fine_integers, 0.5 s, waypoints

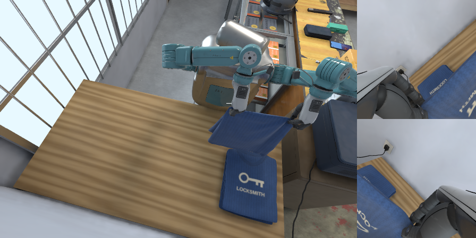R 436 -20 428, -14 1 -99, 99 -5 -14, 2, tips 20 31 125, 22 50 125, 5 46 125. L 446 206 427, -15 0 -99, -99 4 15, 1, tips 13 -33 124, 21 -48 125, 3 -50 126. Base. Camera 858 -203 1045, -49 -4 -87, -15 99 4
43602,-1981,42755,-21972,-20900,1519,185,1971,3099,12479,2157,4965,12546,460,4602,12496,44598,20601,42682,20984,-21895,-1539,83,1348,-3300,12442,2120,-4803,12490,350,-4963,12579,0,0,0

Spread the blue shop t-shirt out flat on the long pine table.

43546,-2111,42801,-21960,-20898,1486,0,1984,7275,10434,1694,2196,10921,524,3293,11665,44573,20472,42780,21046,-21957,-1504,0,2054,-7449,10334,1746,-2200,10976,537,-3575,11767,-2635,-13824,-529
